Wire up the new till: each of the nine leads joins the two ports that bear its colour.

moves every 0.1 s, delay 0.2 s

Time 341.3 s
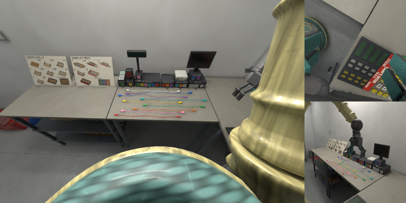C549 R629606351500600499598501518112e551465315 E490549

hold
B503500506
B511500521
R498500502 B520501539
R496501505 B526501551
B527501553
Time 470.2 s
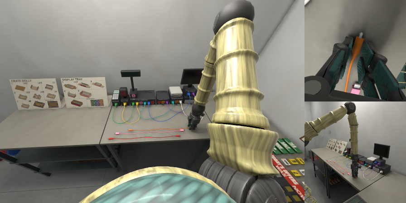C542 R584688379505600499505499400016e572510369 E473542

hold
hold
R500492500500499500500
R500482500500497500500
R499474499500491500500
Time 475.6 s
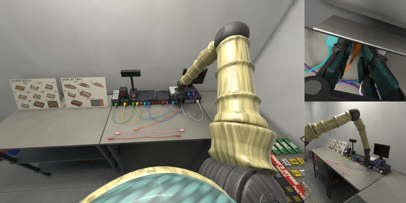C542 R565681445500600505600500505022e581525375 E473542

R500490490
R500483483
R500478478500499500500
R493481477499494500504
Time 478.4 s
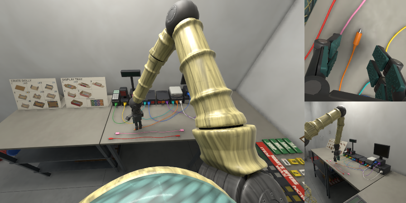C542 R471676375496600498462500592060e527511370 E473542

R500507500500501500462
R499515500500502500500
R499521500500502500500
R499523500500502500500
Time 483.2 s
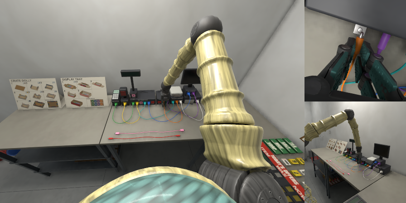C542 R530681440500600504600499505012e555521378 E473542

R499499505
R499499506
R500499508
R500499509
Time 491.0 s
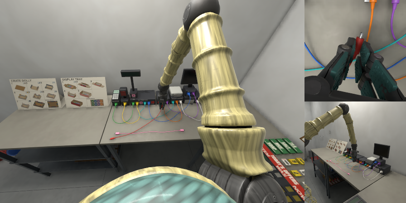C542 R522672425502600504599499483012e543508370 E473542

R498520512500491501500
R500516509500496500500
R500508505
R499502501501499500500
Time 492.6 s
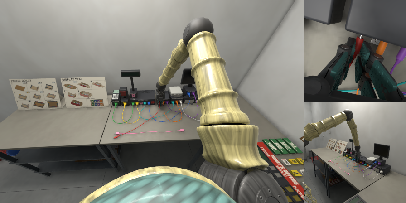C542 R519681441500600504600499505012e547523378 E473542

R499499510
R500499510
R500500512
hold
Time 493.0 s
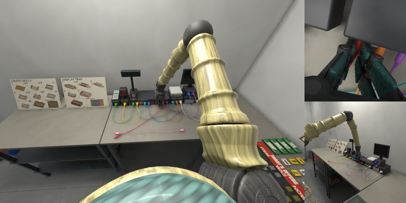C542 R519681443500600503600499506012e548524380 E473542

R500499507
R500499502
R500499498
R500499497
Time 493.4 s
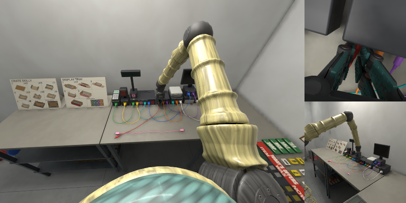C542 R519681444500600503600500506012e548524380 E473542

R500499497
hold
hold
R500499497500500500510
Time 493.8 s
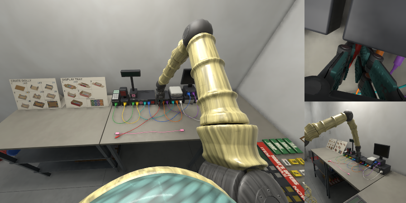C542 R519681443500600505600500505012e547523379 E473542

hold
hold
hold
R500497496
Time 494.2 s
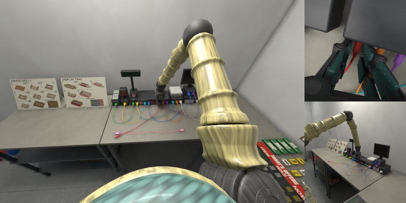C542 R519681443500600505600500505022e547523379 E473542

R500490490
R500483483e506482491
R500477478500498500500e507476487
R494481476499494500504
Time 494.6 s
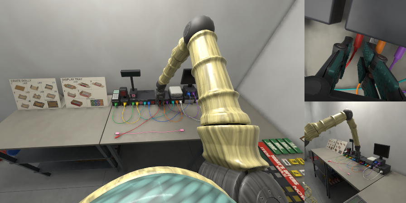C542 R520677438500600505600500505022e548518376 E473542

R482490475499487500500
R471498473500480500506
R462500468500474500500
R457499462500471499505
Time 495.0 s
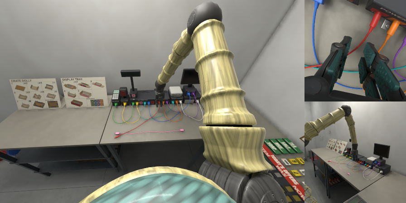C542 R515672429499600504598500520029e548512373 E473542

R455499460500470500500
R455500460499470500506e483496497
R455500461499470500500e482498497
R456501461500470500505e479499496
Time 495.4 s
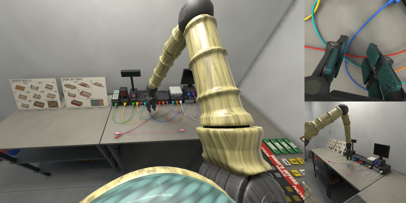C542 R494672411498600503576500564043e536508370 E473542

R455502461500470501500e478501497
R455502461499470501505e476502497
R456503461499470500500e476504498
R456504461500470500506e476506498
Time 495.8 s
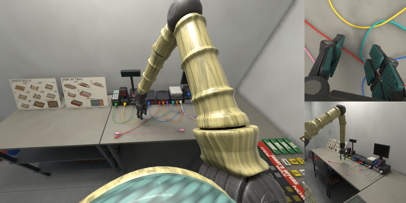C542 R476673396496600502544500590052e528507368 E473542

R456503461500470501500e475507498
R456502461499470501500e476508498
R456502461499470500500e475510498
R459503463500472500500e477511499
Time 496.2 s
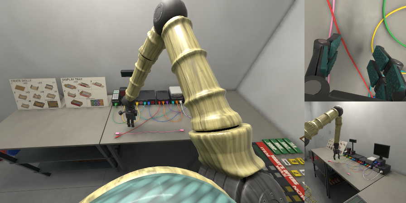C542 R454674376496600499493500600060e512510366 E473542

R463503467500475501500
R471503474499480501500
R479503482499486500500
R488502490500492500500
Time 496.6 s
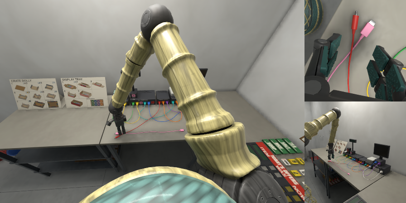C542 R440675363496600498459501591060e504513365 E473542

hold
R499500499
hold
hold
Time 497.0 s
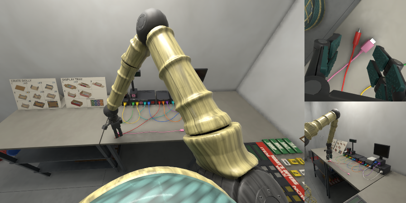C542 R435676359497600497450501586060e500516365 E473542

R494501496500500500460
R487503492500500500460
R482507489500500500462
R480512488
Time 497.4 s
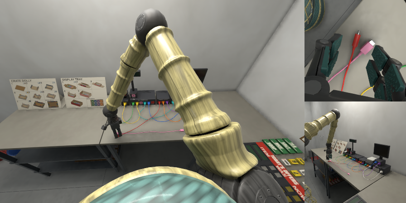C542 R433677358496600497450501586048e499516365 E473542

R484518490
R490521493500501500500e481516498
R495519496e487514500
R499513500500500501500
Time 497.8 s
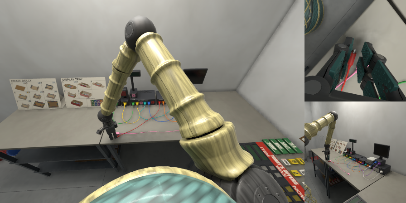C542 R426683354497600497450501586019e490520362 E473542

R506507503
R512502506
R515500509
R516501510
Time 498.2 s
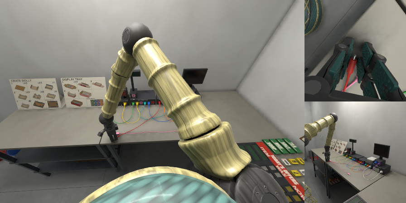C542 R428688354496600497450501587019e488524363 E473542

R515501509
R514501507
R509501504
hold
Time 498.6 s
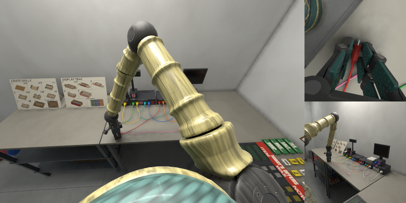C542 R434688358496600497450501587019e492523365 E473542

hold
R500501500500500500491
R500501500500500500491
R499501500500500500492
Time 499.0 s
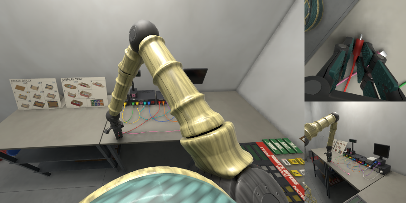C542 R435688359496600497450501587019e493523365 E473542

R499501500500500500494
R499501500500500500494
R500501500500500500494
hold
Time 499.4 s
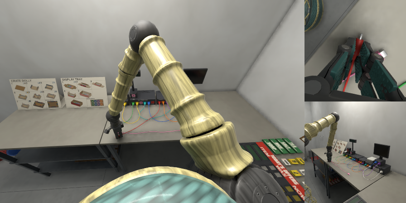C542 R435688359496600497450501587012e493523366 E473542

hold
R499491499500501500500
R500481499500503500500
R500472500500509500500e512479494
R502470502500515500500e512476492
R511478511500518499500e514481495
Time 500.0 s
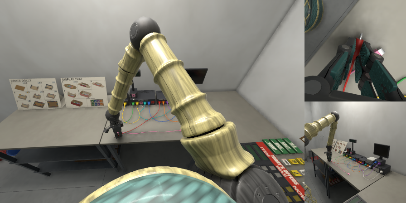C542 R435683359496600497454501589012e496517364 E473542

R521490522500519499500e518488501
R531496533500523500500
R537497540500527501500
R540496542501530500500
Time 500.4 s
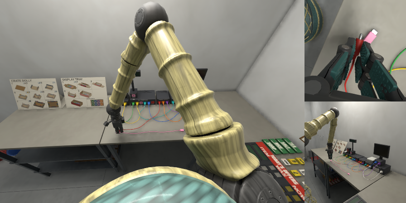C542 R442675366496600499481501598012e503511363 E473542

R541496543501531499500
R541496543501530499500e527496506
R542497545501531500500e529498507
R543497545500531500500e525498506
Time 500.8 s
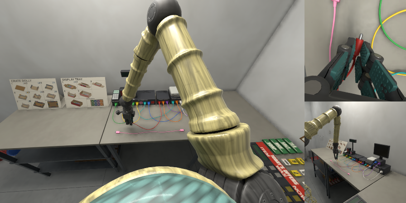C542 R460673384496600501526500596012e515508366 E473542

R542496544500531500500e523499505
R541497543501531500500e521501505
R541499543501531500500e520504506
R541499543501530500500e518505506
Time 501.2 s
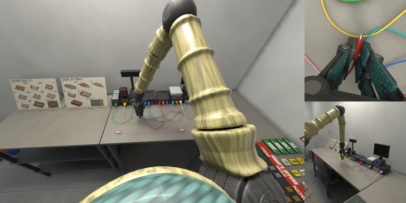C542 R476672402496600503563500577012e525508368 E473542

R541500543501530499500
R535500537500527499500
R527502530500522500500
R518510524501519500500
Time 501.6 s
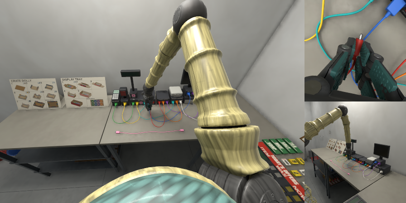C542 R496672423499600505594500535012e535511372 E473542

R508518518501515500500
R501520513501510500500
R498517511501505500500
R499509505
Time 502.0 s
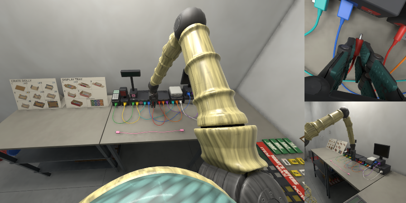C542 R503676432500600505599500511012e535516375 E473542

hold
R499499499500500500500
hold
hold
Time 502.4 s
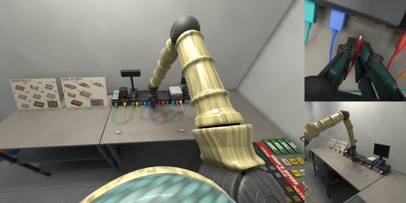C542 R503681435500600506600500506012e533520376 E473542

R500500504
R500499509
R499499510
R499500509
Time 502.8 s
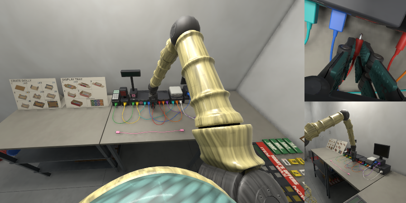C542 R503681436500600506600499506012e533522377 E473542

R499500508
R500499506
R500499505
R500499506
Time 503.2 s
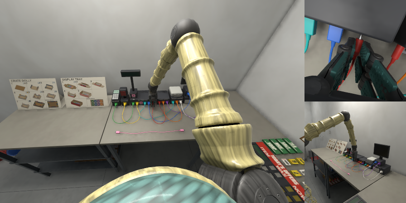C542 R502681440500600505600500506012e534523378 E473542

R499500508
R499500509
R499500510
R500500511
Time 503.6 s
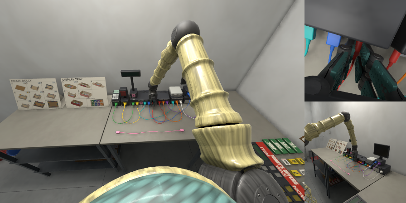C542 R502681442500600505600499506012e535525379 E473542

R500500509
R500500508502501500500
R500500503
R500500498
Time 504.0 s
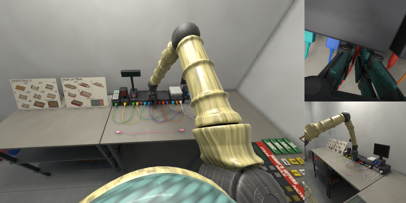C542 R502681444500600504600500506012e535526380 E473542

Re501497499
R500500498
hold
hold
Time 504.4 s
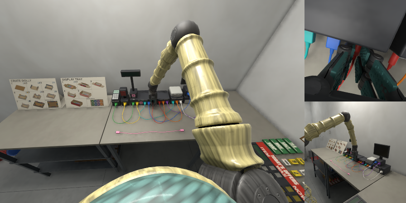C542 R502681443500600506600499505012e535525379 E473542

R500500498500500500510
hold
hold
hold
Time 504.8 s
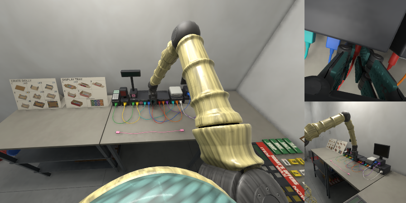C542 R502681443500600506600500505015e535524379 E473542

R500496496
R500490490
R500483483
R501478478500501500500
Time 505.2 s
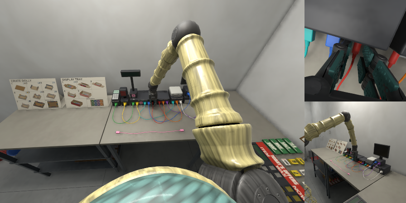C542 R502681442500600506600500505022e535524378 E473542

R506481476499506500505
R513489476499512500500
R522497473499518500510
R531500465499524500500
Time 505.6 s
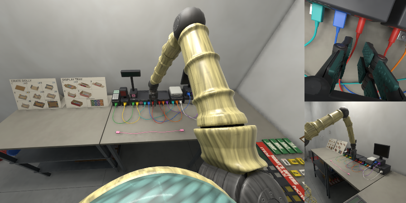C542 R504672432500600506600500499027e534512372 E473542

R536500460499528500507
R538499457500530500500
R538500456499530500507
R538502457499530500500
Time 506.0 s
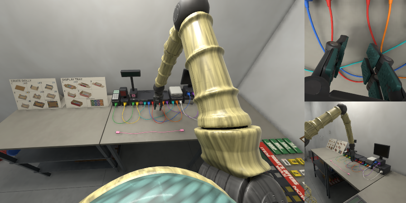C542 R516672418502600505595500467042e533505367 E473542

R539504457499530499507
R538504457499530499500
R537504457499530500504
R538504456499530500500
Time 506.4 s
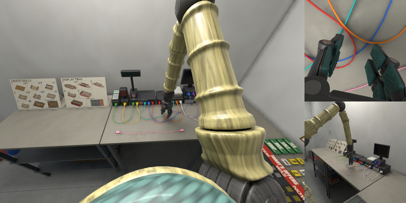C542 R535673397504600503566500424056e534499363 E473542

R537504459499528500500
R532504464499525500500
R525504471499520499500
R517503479499514499500
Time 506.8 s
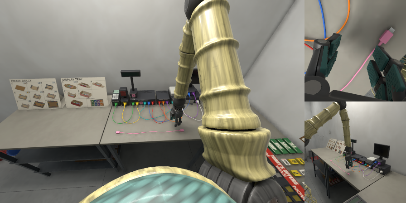C542 R551675378504600501526500404060e544498363 E473542

R510501488499508499500
R504500495500503500500
hold
hold
